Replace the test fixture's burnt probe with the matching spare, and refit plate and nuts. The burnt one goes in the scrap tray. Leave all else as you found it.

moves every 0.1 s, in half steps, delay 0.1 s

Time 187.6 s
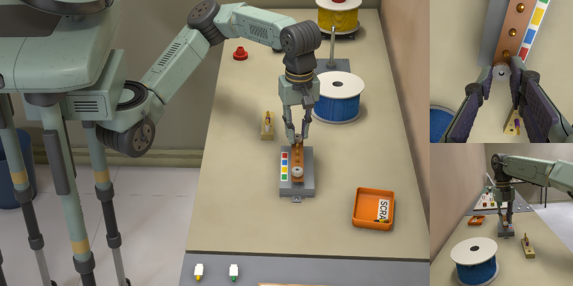C536 R537734582500600500400500493023e487696654

R500500500500608500500
R500500500500612500490e520532501
R500500500498614501500e509518501
R500500500500606500510e496498502
R500500500500566500507e494490500
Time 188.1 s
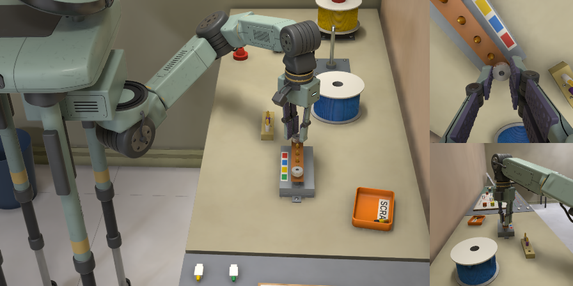C536 R536734582500600500440500580023e491703654

R500500500500526500500
hold
R500500500500492500500
R500500500500452500500
R500500500500412500500
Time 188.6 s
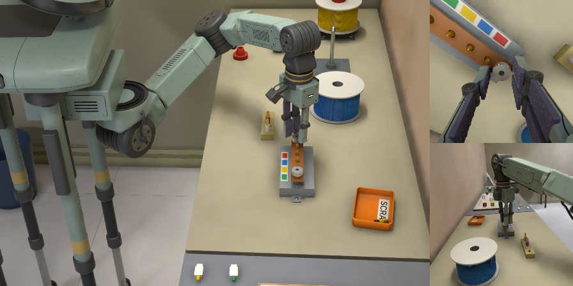C536 R537734582500600500438500579029e490701654

R498500501500390500500
R500500500500388500500e483476501
R501498502500388500500e496496502
R500500500500394500487e498498501
R500500500500434500500
